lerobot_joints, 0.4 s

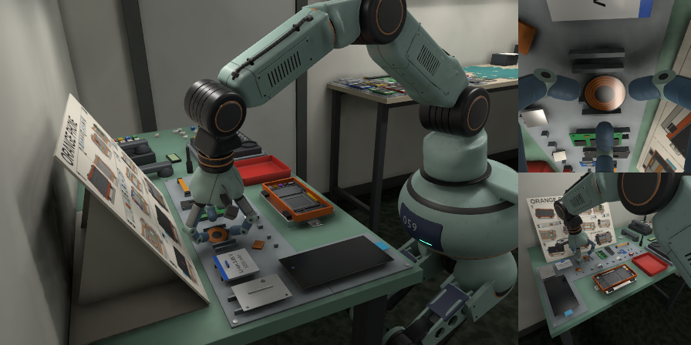R joints -10 36 68 -15 66 49, 589 55 17, 1 -21 -98, 85 -52 12, 47, tips 0 -31 132, 27 16 132, -27 16 132. Torso joints 119. Base. Camera 739 673 394, -34 -86 -38, -92 38 -4
{"j1.pos": -10.3, "j2.pos": 35.9, "j3.pos": 68.5, "j4.pos": -15.3, "j5.pos": 66.0, "j6.pos": 48.5, "grip.pos": 33, "thumb_x.pos": 0.0, "thumb_y.pos": -31.4, "thumb_z.pos": 132.2, "index_x.pos": 27.3, "index_y.pos": 15.7, "index_z.pos": 132.5, "middle_x.pos": -27.4, "middle_y.pos": 15.9, "middle_z.pos": 132.0, "t1.pos": 118.6, "forward.pos": 0.0, "left.pos": 0.0, "turn_left.pos": 0.0}

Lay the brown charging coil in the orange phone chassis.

{"j1.pos": -10.0, "j2.pos": 36.5, "j3.pos": 69.3, "j4.pos": -15.4, "j5.pos": 64.5, "j6.pos": 48.6, "grip.pos": 33, "thumb_x.pos": 0.0, "thumb_y.pos": -31.1, "thumb_z.pos": 132.0, "index_x.pos": 27.5, "index_y.pos": 16.2, "index_z.pos": 132.4, "middle_x.pos": -27.5, "middle_y.pos": 16.0, "middle_z.pos": 131.9, "t1.pos": 118.6, "forward.pos": 0.1, "left.pos": -0.2, "turn_left.pos": 0.0}
